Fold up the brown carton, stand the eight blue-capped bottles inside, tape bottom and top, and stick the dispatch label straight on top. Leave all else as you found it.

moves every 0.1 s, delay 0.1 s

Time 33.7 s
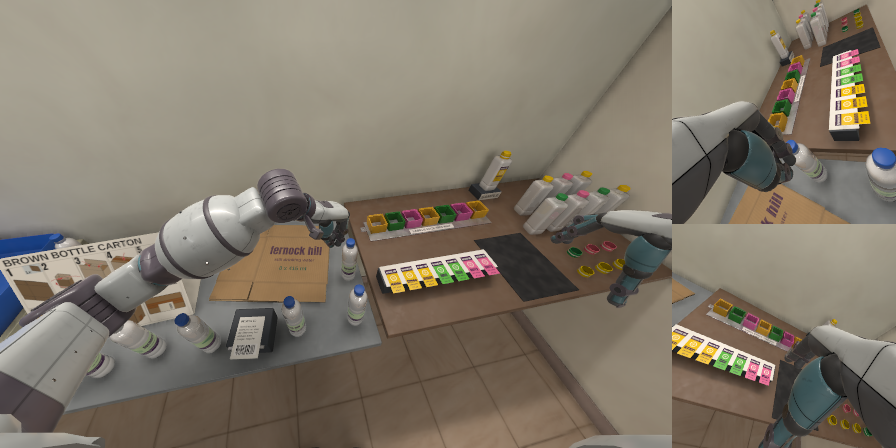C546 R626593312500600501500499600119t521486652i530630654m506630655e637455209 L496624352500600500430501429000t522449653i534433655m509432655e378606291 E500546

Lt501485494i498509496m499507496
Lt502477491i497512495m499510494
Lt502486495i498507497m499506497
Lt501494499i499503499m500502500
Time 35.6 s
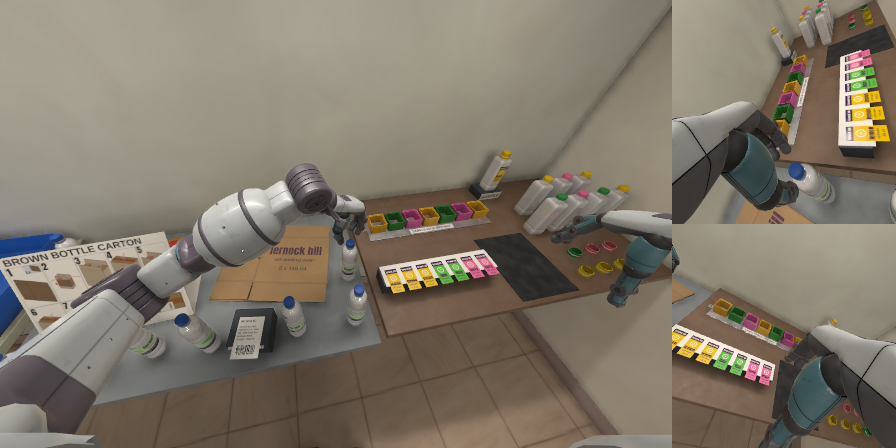C546 R626593312500600501500499600119t521486652i530630654m506630655e637455209 L508627362500600500431500428043t521474653i534410655m509410654e391609300 E500546

L502501501
L502500501
L502500501
L501500502
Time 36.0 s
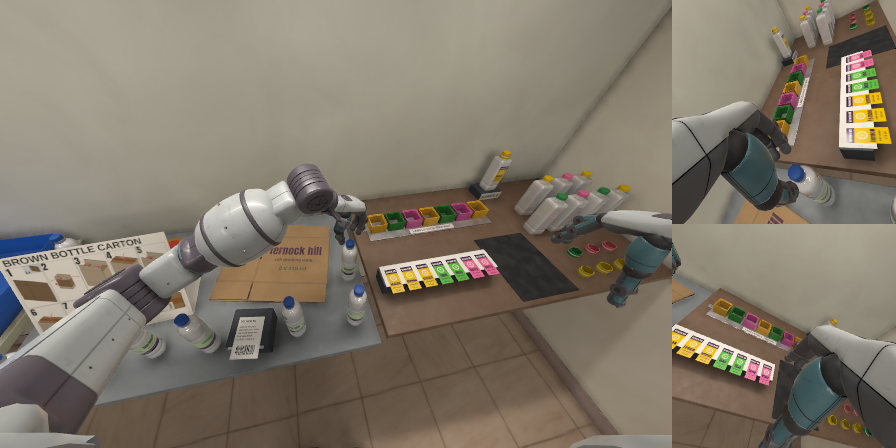C546 R626593312500600501500499600119t521486652i530630654m506630655e637455208 L509627362500600500431500427043t521474653i534410655m509410654e391609300 E500546

hold
L501500501
hold
hold
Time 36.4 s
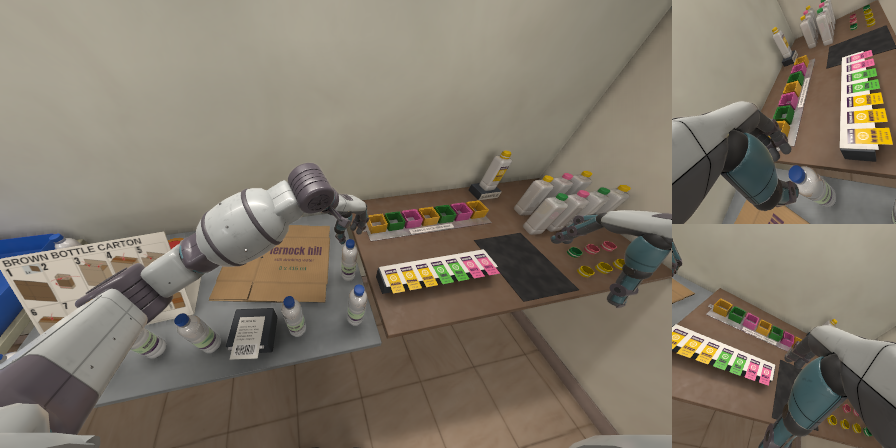C546 R626593312500600501500499600119t521486652i530630654m506630655e637455208 L509627362500600500431500427043t521474653i534410655m509410654e392609300 E500546

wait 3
L500501500
hold
L500501500
hold
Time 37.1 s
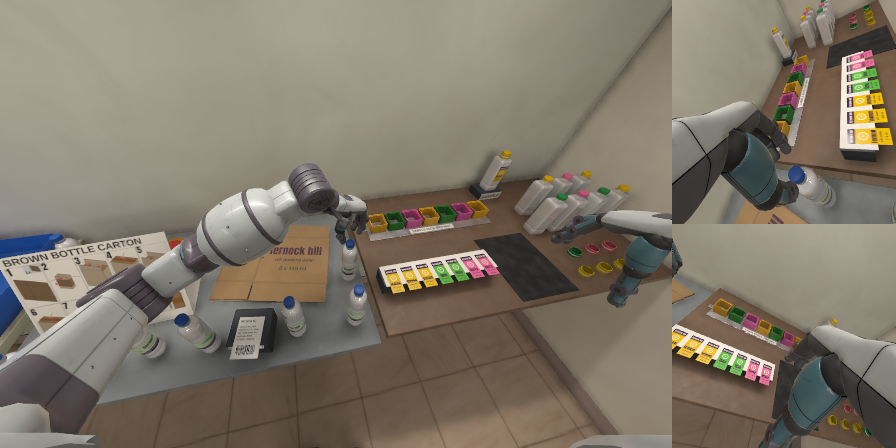C546 R626593312500600501500499600119t521486652i530630654m506630655e637455208 L509628363500600500431500427043t521474653i534410655m509410654e392609300 E500546

hold
L501505501
L501510501
L501517501
L502521501t500497500i500503500m500502500
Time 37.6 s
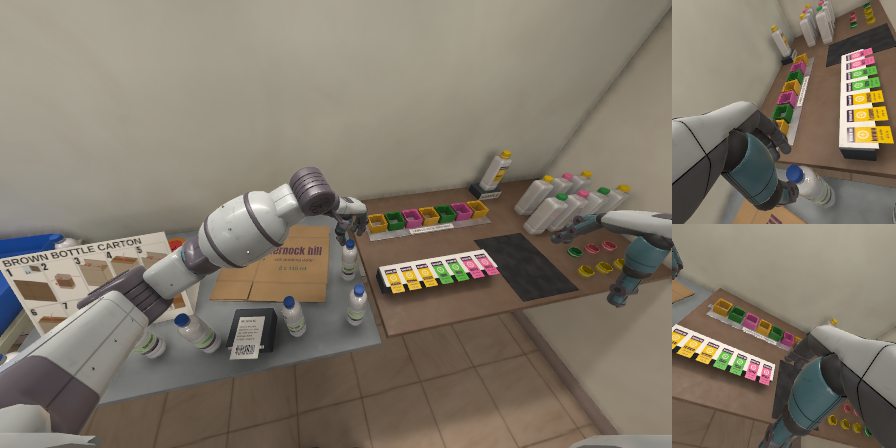C546 R626593312500600501500499600119t521486652i530630654m506630655e637455209 L510630363500600500431500427043t521474653i534410655m509410654e392610299 E500546

L501520500t500493500i500506500m500505500
L501515500
L500509501t500495500i500506500m500505500
L500505500t500495500i500506500m500505500
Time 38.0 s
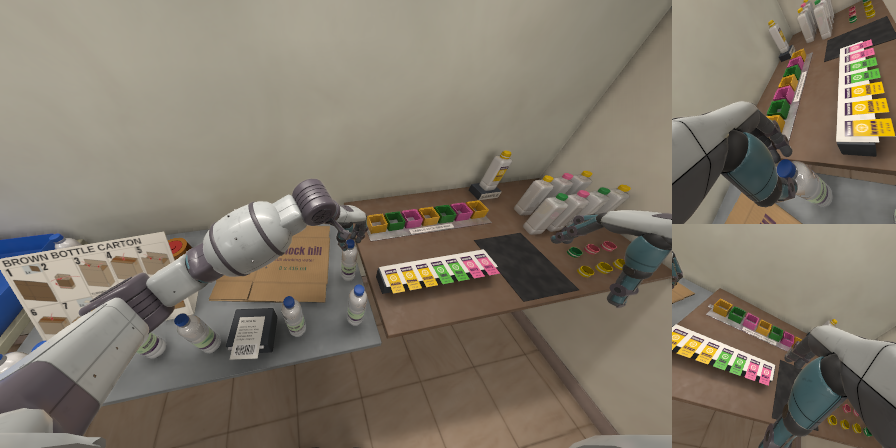C546 R626593312500600501500499600119t521486652i530630654m506630655e637455208 L510638363500600500431500427032t521468653i534416655m509415654e392613297 E500546

Lt500496500i500506500m500505500
L500500500t500495500i500506500m500505500
Lt500495500i500501500m501500500
Lt500495499i499503499m500502499
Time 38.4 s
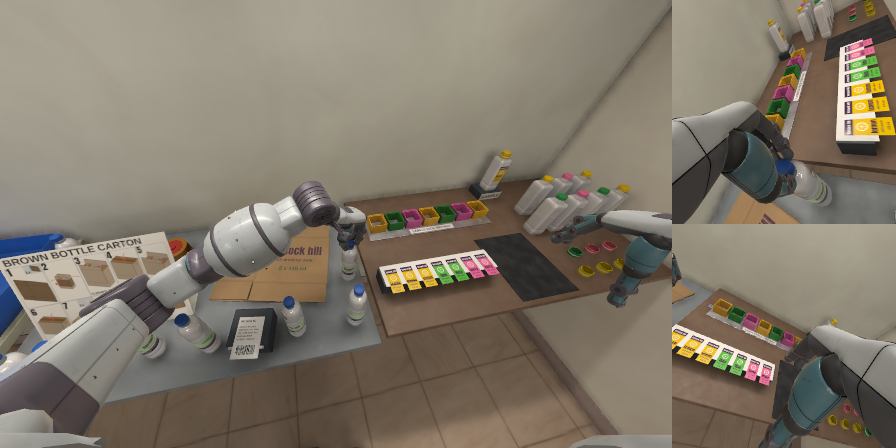C546 R626593312500600501500499600119t521486652i530630654m506630655e637455208 L510639363500600500431500427022t521463654i534422655m509420655e392614296 E500546

Lt502484495i499509497m499508497
Lt503475491i498515495m499514495
Lt503472489i498516494m499515494
Lt503472489i497517494m499515494
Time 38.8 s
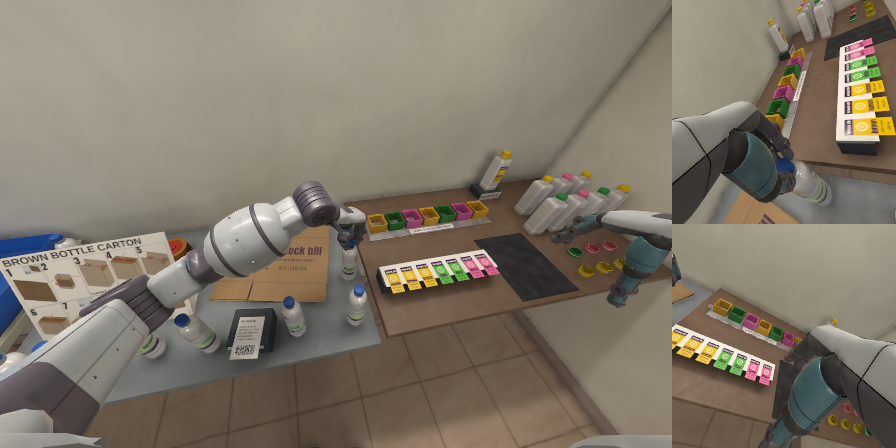C546 R626593312500600501500499600119t521486652i530630654m506630655e637455208 L510639363500600500431500427018t522460653i534422655m509420654e392614296 E500546

hold
Li497516495
hold
hold
hold
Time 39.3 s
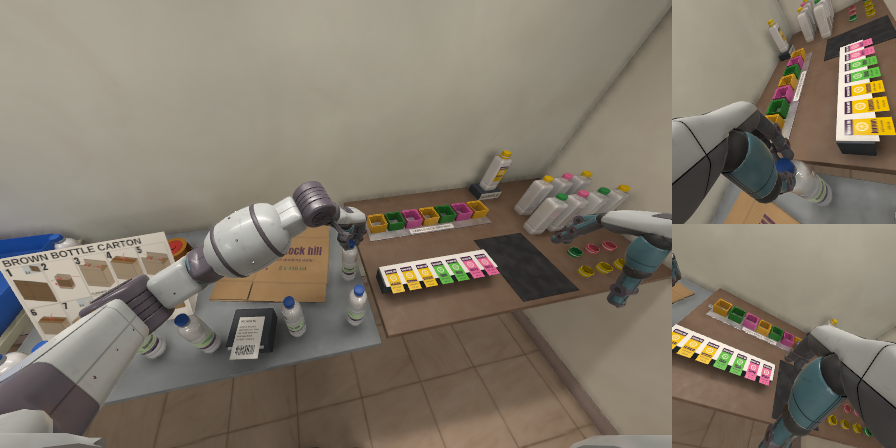C546 R626593312500600501500499600119t521486652i530630654m506630655e637455208 L510639363500600500431500427018t522460653i534423655m508421654e392614296 E500546

hold
hold
L500498500
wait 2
L500496500
L499493499
L498487498
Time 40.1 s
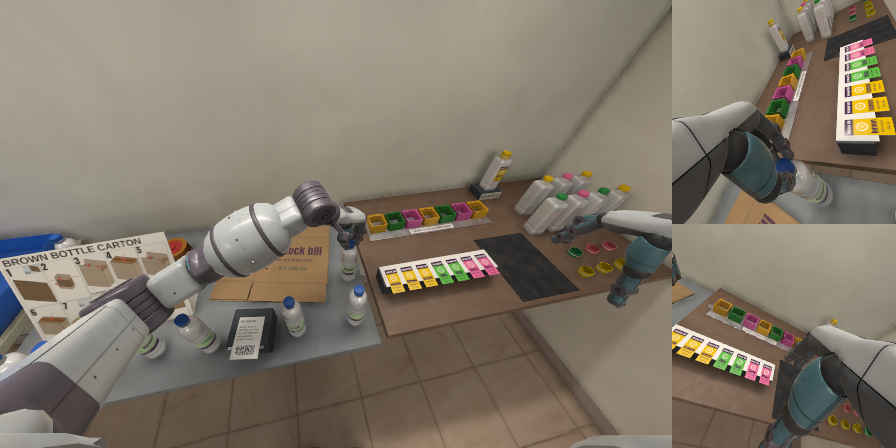C547 R626593312500600501500499600119t521486652i530630654m506630655e637455208 L510639363500600500431500427018t522460653i534423655m508421654e392613296 E500546

L494481497
L487474493500501500500
L478472488500502500500
L469473484500503501500e469482492
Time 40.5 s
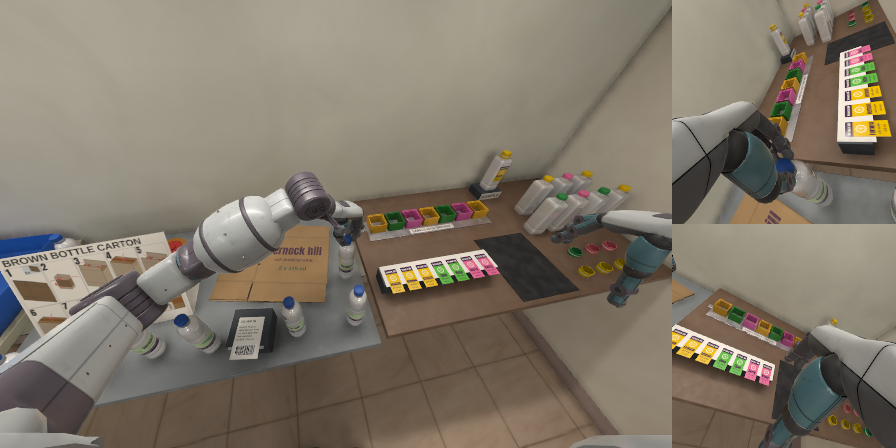C547 R626593312500600501500499600119t521486652i530630654m506630655e636455208 L506630361500600500431500428018t522460653i534423655m508421654e390611297 E500546

L463474480500503501500e464481487
L461473479500503500500e462480483
L461473479499503500500e463480481
L461473480499503500500e463478480
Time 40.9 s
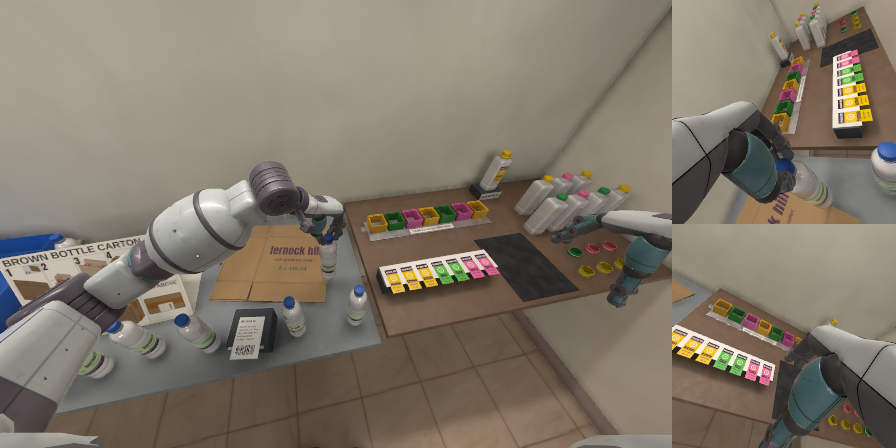C547 R626593312499600501500499600119t521486652i530630654m506630655e637455208 L491620353500600501428501431018t522460653i534423655m508421654e375604291 E500546

L462473480499503500500e463476478
L461474480499503500500e464474476
L460473480499503501500e464473474
L460474479499503501500e465471471
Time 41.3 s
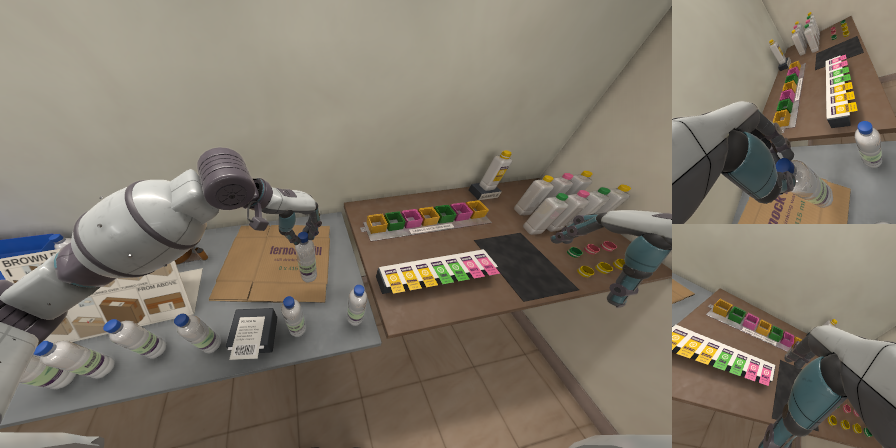C547 R626593312499600501500499600119t521486652i530630654m506630655e637455208 L474609344500600501424501435018t522460653i534423655m508421654e359594281 E500546

L461474479499503500500e466469468
L461474479499503500500e466467465
L460477479499503500500e467464461
L458479479499503500500t502472490i497517494
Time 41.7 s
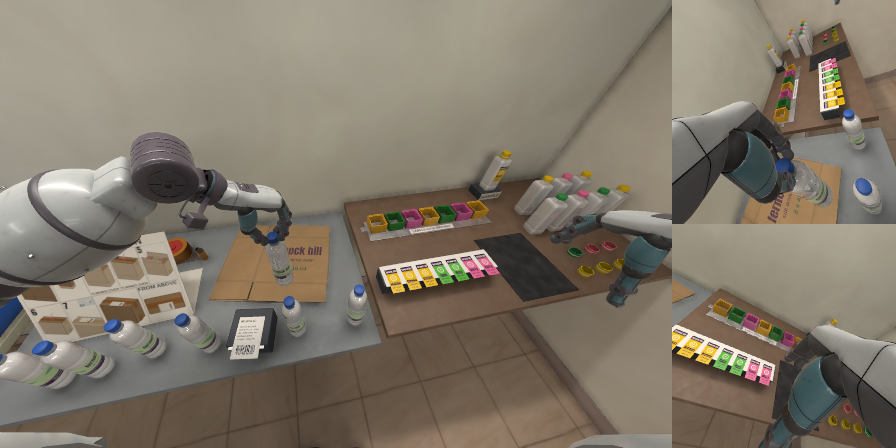C546 R626593312499600501500499600119t521486652i530630654m506630655e637455208 L458599335500600501421500438018t522460653i534423655m508421654e345581267 E500546

L457480478499503500500
L457481478500503500500
L458481478500503500500
L460482479499503500500
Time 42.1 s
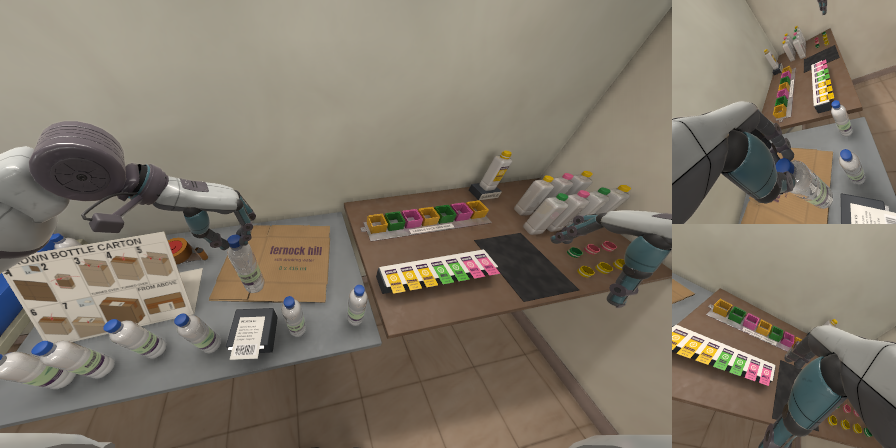C547 R626593312499600501500499600119t521486652i530630654m506630655e637455208 L440592326500600501419501442018t521461653i534424655m508421654e332561245 E500546

L462483481499503500500
L461483481499503500500e497430445
L459482479500503500500e504435444
L457482478500502500500
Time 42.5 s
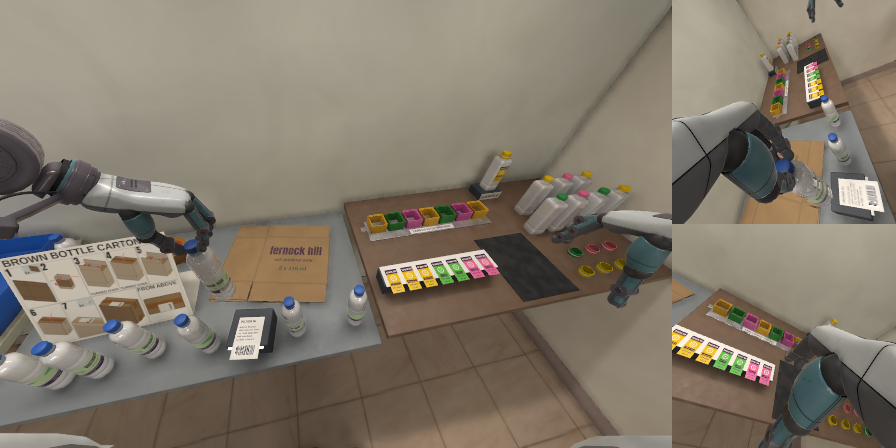C547 R626593312500600500500500600119t521486652i530630654m506630655e637455208 L423585317500600500416500446018t521461653i534424655m508421654e327532221 E500546

L456481478500502500500
L457485477499503500500
L457487478499504500500
L456491479499503501500
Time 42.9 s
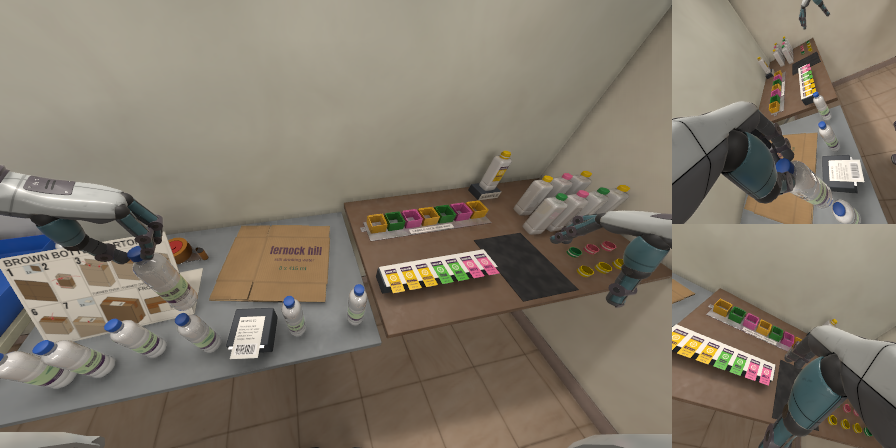C546 R626593312499600501500499600119t521486652i530630654m506630655e637456209 L405579307500600501414501450018t521461653i534424655m508421654e332511199 E500546

L455494478499503501500
L455496477499503500500
L455497476499504500500
L455498476499504501500
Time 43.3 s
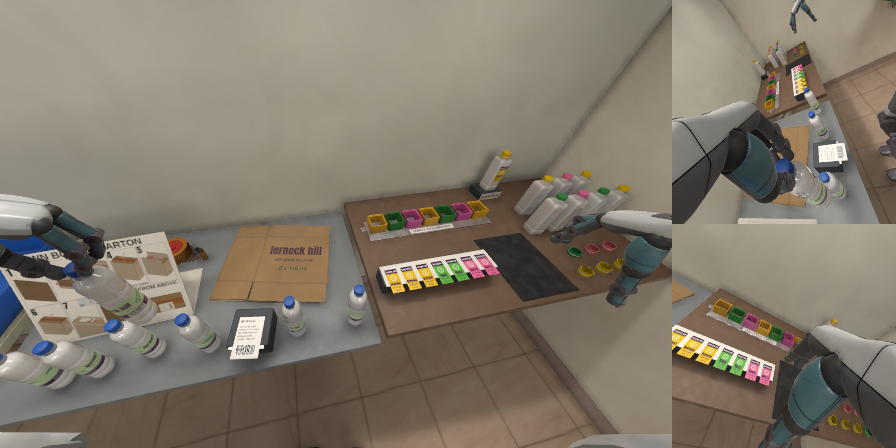C547 R626593312499600501500499600119t521486652i530630654m506630655e637456208 L386577298501600501411501454018t521461653i534424655m508421654e338506182 E500546

L455498477499503501500
L455498478499503501500
L456498477499504501500
L457500478499504501500
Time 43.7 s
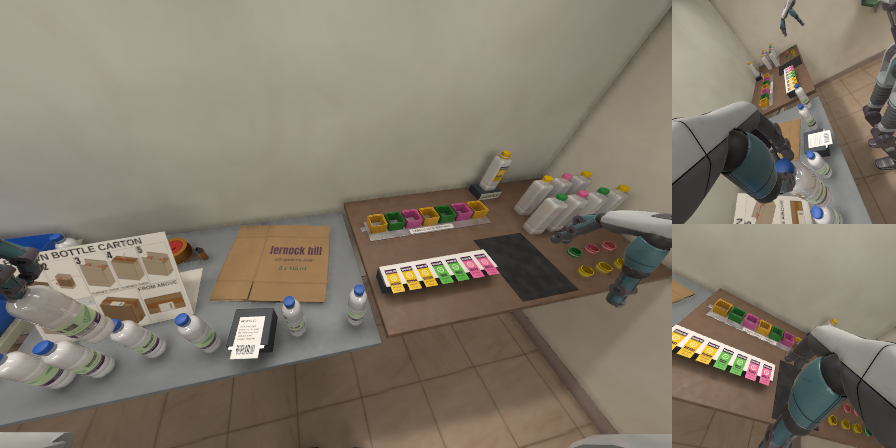C546 R626593312500600501500499600119t521486652i530630654m506630655e637456208 L366577288501600501409501458018t521461653i534424655m508421654e342506172 E500546

L459503479499503501500
L467511483499502501500
L476521487499502501500
L486533493e497503505
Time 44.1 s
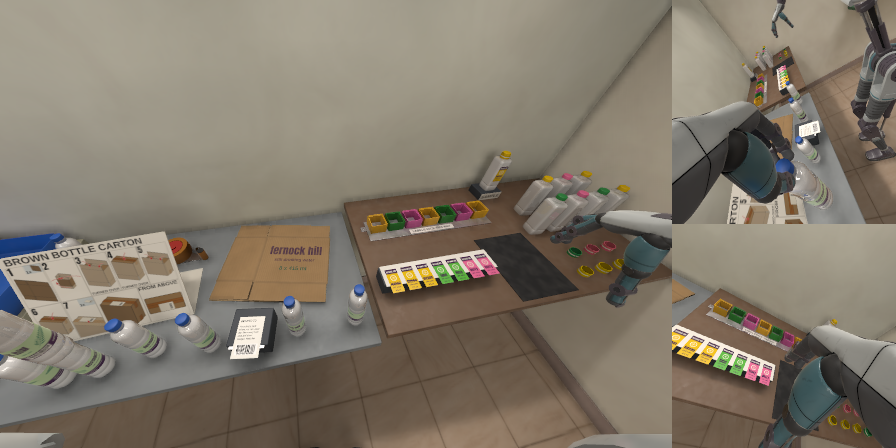C546 R626593312500600501500499600119t521486652i530630654m506630655e637456209 L351581279501600501407501462018t521461653i534424655m508421654e344507166 E500546

L495542498e495504509
L500546500e493507511
L501547500e492509512
L500547499
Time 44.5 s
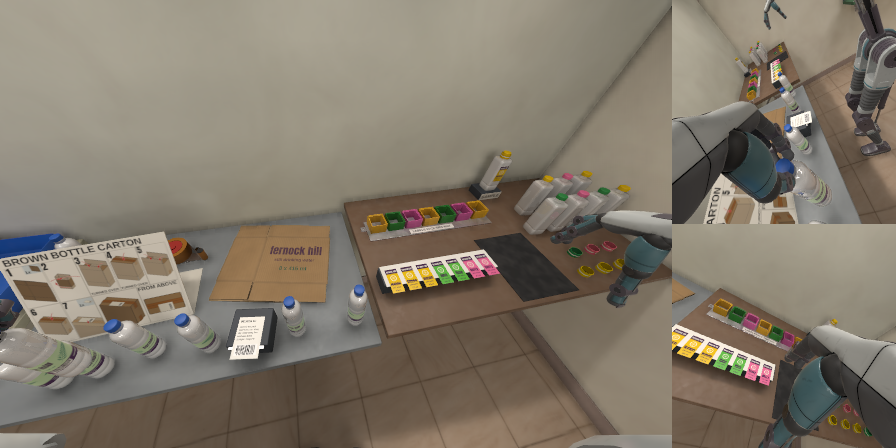C547 R626593312500600501500499600119t521486652i530630654m506630655e637455208 L348600278500600500407500463018t521461653i534424655m508421654e342509169 E500546

L500547499
L500545500
L501543500
L501529500
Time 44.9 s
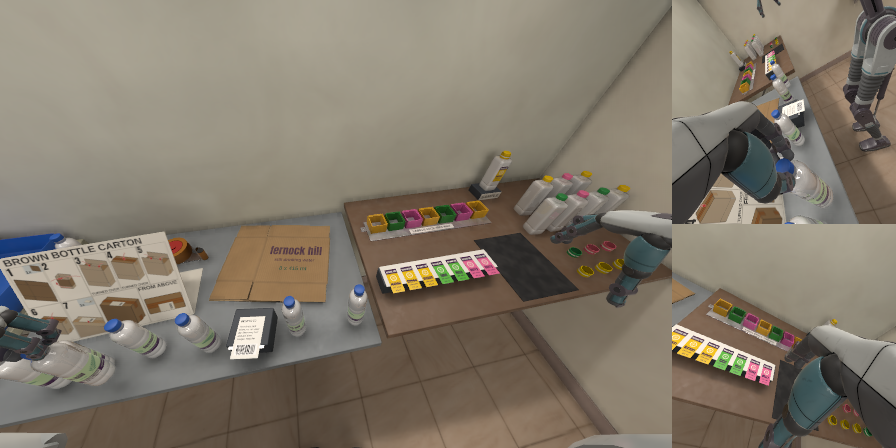C546 R626593312500600501500499600119t521486652i530630654m506630655e637455209 L348622278500600500407500463018t521461653i534424655m508421654e338514176 E500546

L501510500
hold
hold
hold
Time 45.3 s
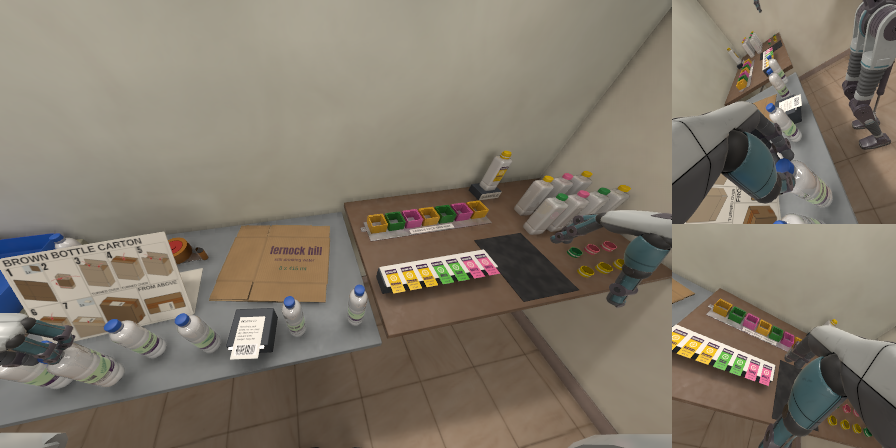C547 R626593312500600501500499600119t521486652i530630654m506630655e637455208 L348628278500600500407500463018t521461653i534424655m508421654e336517178 E500546

hold
L500511500
L500522500
L500522500
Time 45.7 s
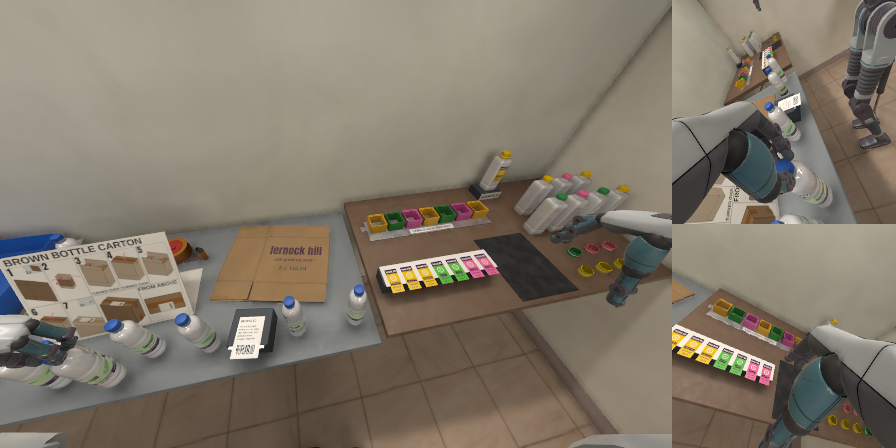C546 R626593312500600501500499600119t521486652i530630654m506630655e637456209 L348632278500600500407500463018t521461653i534424655m508421654e336517179 E500546

L500516500t502479493i497512496m500511495
L501510500t501493498i499504499m500504499
L501505499t500501500i501500500m500499500
Li500499500
